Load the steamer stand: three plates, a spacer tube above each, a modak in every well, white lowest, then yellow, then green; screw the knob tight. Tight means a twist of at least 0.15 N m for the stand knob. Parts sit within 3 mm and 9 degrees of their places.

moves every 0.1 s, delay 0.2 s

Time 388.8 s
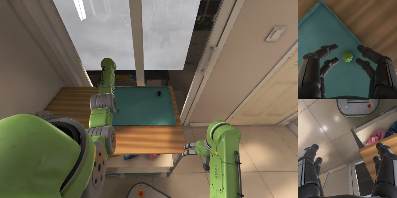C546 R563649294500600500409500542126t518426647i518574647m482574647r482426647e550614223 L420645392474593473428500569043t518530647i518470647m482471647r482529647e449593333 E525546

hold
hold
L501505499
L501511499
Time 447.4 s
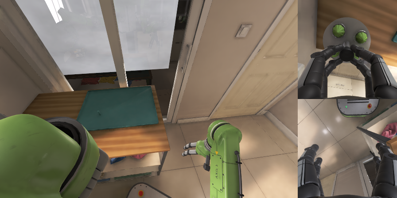C545 R563649294500600500409500542126t518426647i518574647m482574647r482426647e551614223 L316611314501600500593499536014t518513647i518484647m482482647r482515648e384573289 E525546

L502498499500503501500
L502499499500522501500
L502499499500544500500
L501500499500554500500t500494497i500510496m500512495r500488495
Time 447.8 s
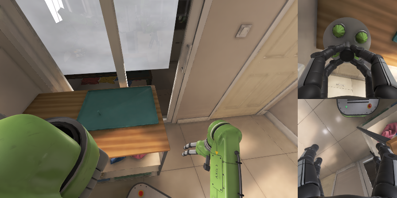C545 R563649294500600500409500542126t518426647i518574647m482574647r482426647e551614223 L316611314500600500594500534011t519513646i518486646m482484646r482514647e385573289 E525546

L501500499501555500500t500493497i500512496m500514495r500486494
L501501499501555500500t500492496i500512495m500515494r500484493
L501501500500556500500i500513495r500485494
L501501500500556500500i500512495
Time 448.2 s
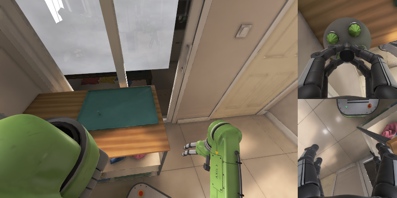C545 R563649294500600500409500542126t518426647i518574647m482574647r482426647e551614223 L316611314500600500593500463010t519512646i518486646m482485646r482514646e385570289 E525546

L501501500500555500500e501495500
L502501500500555500500e500500500
L501501500500555500500e500501500
L501501500500556500500e499501500
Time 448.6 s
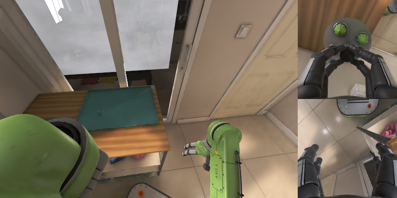C545 R563649294500600500409500542126t518426647i518574647m482574647r482426647e551614224 L316612314500600500536500407008t519511645i518487645m482485646r482514646e386567289 E525546

L502501500500556500500e500501500
L502501500500555500500e499501500
L502501500500555500500e499501500
L502501500500556500500e499502501
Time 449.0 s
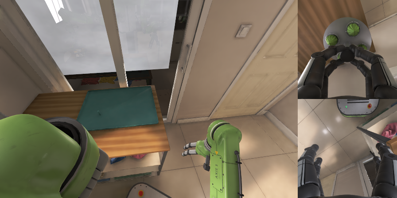C545 R563649294500600500409500542126t518426647i518574647m482574647r482426647e551614224 L316612314500600500455500411008t519511645i518487645m482486646r482515646e386567289 E525546

L502501500500556500500e499502501
L502501500500556500500e499500501
L502501501500555500500e499500501
L502501501500555500500e499501501
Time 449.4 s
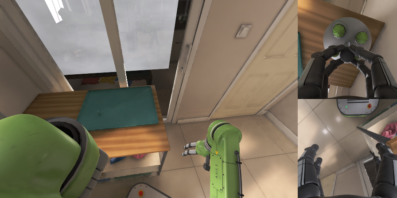C545 R563648294500600500409500542126t518426647i518574647m482574647r482426647e551614224 L316612314500600500404500473008t519511645i518487645m482486646r482515646e387567289 E525546

L502501501500555500500e499502501
L502501500500556500500e499501501
L502501500500556500500e499502501
L502501500500555500500e499502501
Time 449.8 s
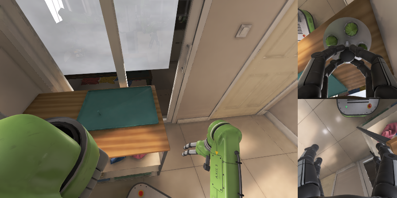C545 R563649294500600500409500542126t518426647i518574647m482574647r482426647e551614224 L316612314500600500415500552008t520511645i518487645m482486646r482515646e386567289 E525546

L503501500500555500500e499502501
L503501500500556500500e499502501
L503501500500556500500
L503501500500555500500e500498500
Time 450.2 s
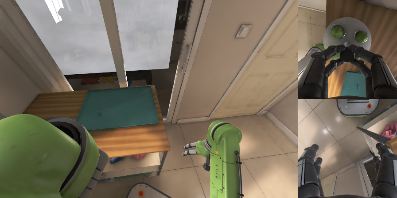C545 R563648294500600500409500542126t518426647i518574647m482574647r482426647e551614223 L316612314500600500481500598008t520511645i518487645m482486646r482514646e387567289 E525546

L503501500500552500500
L502501500500532500500e499499500
L502501500500511500500
hold
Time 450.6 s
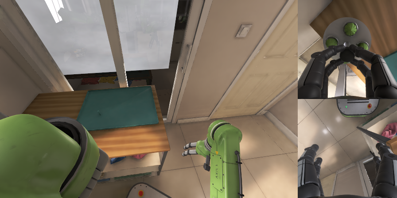C545 R563648294500600500409500542126t518426647i518574647m482574647r482426647e551614223 L316612314500600500559500581008t520511645i518487645m482486646r482514646e387565288 E525546

hold
L501499499500500500500
hold
hold
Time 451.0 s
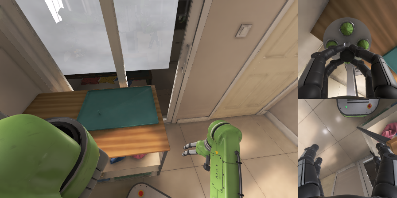C545 R563648294500600500409500542126t518426647i518574647m482574647r482426647e551614224 L316612314500600500567500574008t520511645i518487645m482486646r482514646e387565289 E525546

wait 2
Lt499496498i500508496m500510496r500489495
Lt499503500i500500499m500502499r500498498
Lt499509502i500493501m500494501r500505500
Lt499510502i500492502m500493501r500507501
Lt499509502i500492502m500493501r500507501
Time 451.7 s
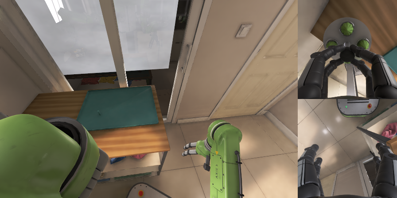C545 R563648294500600500409500542126t518426647i518574647m482574647r482426647e551614223 L316612314500600500567500574011t519513645i518486645m482485646r482516646e387565288 E525546

Lt500504500m500496500r500504500
Lt500501500i500499500m500499500r500501500
Lt500499500
Lt500499500
L502499499500498500500
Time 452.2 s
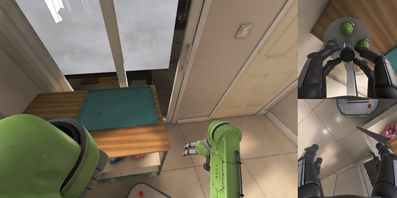C545 R563648294500600500409500542126t518426647i518574647m482574647r482426647e551614223 L316612314500600500567500574028t518522647i518478647m482478647r482522647e387565288 E525546

L502500499500481500500
L502500500500459500500
L502500499500448500500
L502500499500445500500
L501499499500444500500
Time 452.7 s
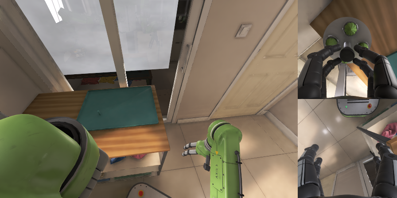C545 R563648294500600500409500542126t518426647i518574647m482574647r482426647e551614223 L316612314500600500542500591027t518522647i518478647m482478647r482522647e386567289 E525546

L501499499500444500500e498502500
L501498499500445500500e499498500
L502499499500445500500e499500500
L502499499500445500500e499501500
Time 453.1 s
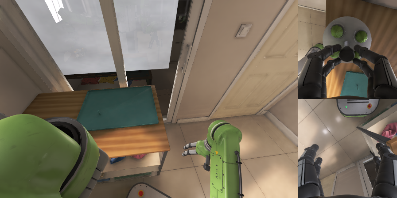C545 R563649294500600500409500542126t518426647i518574647m482574647r482426647e551614223 L316612314500600500461500592027t518522647i518478647m482478647r482522647e386571289 E525546

L501499499500444500500e499500500
L501498499500444500500e500498500
L501498499500445500500e500498500
L501499499500445500500e499500500
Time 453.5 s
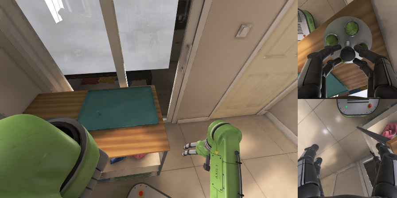C545 R563649294500600500409500542126t518426647i518574647m482574647r482426647e551614223 L316612314500600500406500534027t518522647i518478647m482478647r482522647e386571289 E525546

L501499499500444500500e499500500
L501499499500444500500e500500500
L502499499500445500500e499500500
L502499499500445500500e499500500
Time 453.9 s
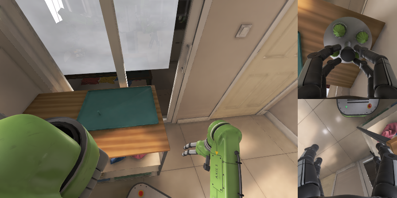C545 R563649294500600500409500542126t518426647i518574647m482574647r482426647e551614223 L316612314500600500412500453027t518522647i518478647m482478647r482522647e386571289 E525546

L501499499500444500500e499500500
L501499499500444500500e499499500
L501499499500445500500e499499500
L501498499500445500500e499499500
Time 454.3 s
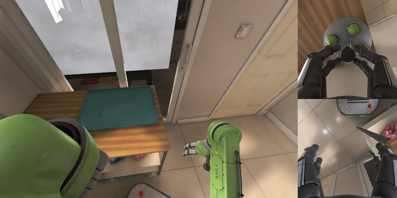C545 R563649294500600500409500542126t518426647i518574647m482574647r482426647e551614223 L316612314500600500475500403027t518522647i518478647m482478647r482522647e386571289 E525546

L501499499500444500500e499500500
L502499499500444500500e499500500
L502499499500445500500e500500500
L501499499500445500500e500500500
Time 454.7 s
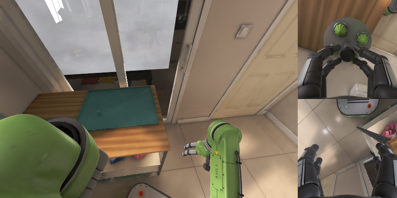C545 R563649294500600500409500542126t518426647i518574647m482574647r482426647e551614223 L316612314500600500555500416027t518522647i518478647m482478647r482522647e385570289 E525546

L501499499500444500500
L501499499500444500500e498506500
L501499499500446500500
L501498499500463500500
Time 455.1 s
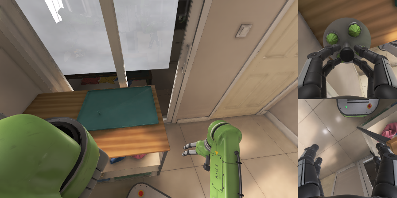C545 R563649294500600500409500542126t518426647i518574647m482574647r482426647e551614223 L316612314501600500599499483027t518522647i518478647m482478647r482522647e385571289 E525546

L501498499500485501500
hold
hold
Lt500498500i500502500m500502500r500498500
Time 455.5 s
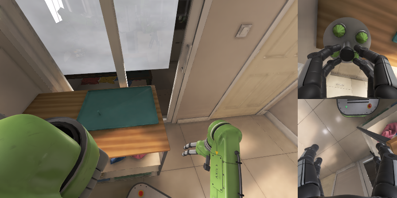C545 R563649294500600500409500542126t518426647i518574647m482574647r482426647e551614223 L316611314500600500593500537027t518522647i518478647m482478647r482522647e384573289 E525546

Lt500495500i500506500m500505500r500495500
Lt500495500m500505500r500495500
Lt500495500i500506500m500505500r500495500
Lt500495500i500506500m500505500r500495500
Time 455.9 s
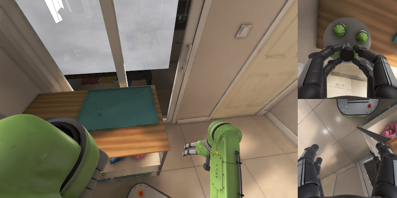C545 R563649294500600500409500542126t518426647i518574647m482574647r482426647e551614223 L316611314500600500593500536021t518518647i518482647m482481647r482519647e385573289 E525546

Lt500495500i500503500m500501500r500495500
Lt500498499i500505498m500504498r500496498
Lt500492496i500514494m500514494r500488494
Lt500487493i500522489m500522490r500480490
Lt500485493i500524488m500523489r500478490
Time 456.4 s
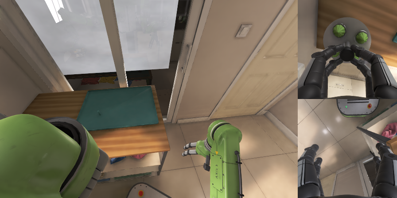C545 R563649294500600500409500542126t518426647i518574647m482574647r482426647e551614223 L316611314500600500593500536013t518514647i518485648m482483647r482515647e385573289 E525546

Lm500521490
Li500522490
L502498499501501500500t499488495
L502499499501517500500
L502499500500538500500
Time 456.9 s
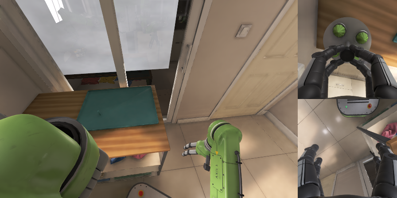C545 R563648294500600500409500542126t518426647i518574647m482574647r482426647e551614223 L316612314500600500593500536008t519511645i518487646m482486645r482513645e385573289 E525546

L502500500500550500500
L502500500500552500500
Re500501500 L502501499500553500500e504488499
L502501499500553500500
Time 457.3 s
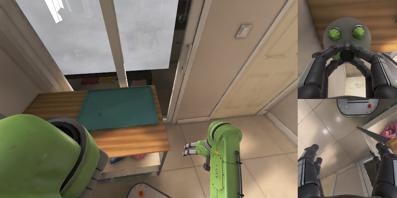C545 R563649294500600500409500542126t518426647i518574647m482574647r482426647e551614223 L316612314500600500600500491008t519511645i518488646m482486645r482513646e385571289 E525546

L502501500500552500500
L502501500500553500500e500500500
L502501500500553500500
L502501500500552500500e499503500
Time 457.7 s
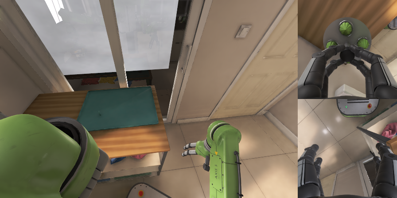C545 R563649294500600500409500542126t518426647i518574647m482574647r482426647e551615223 L316613314500600500564500423007t519511645i518488646m482486645r482513646e386567289 E525546

L502501500500552500500e499504500
L502501500500553500500e499503500
L502501500500553500500
L502501500500552500500e499500500
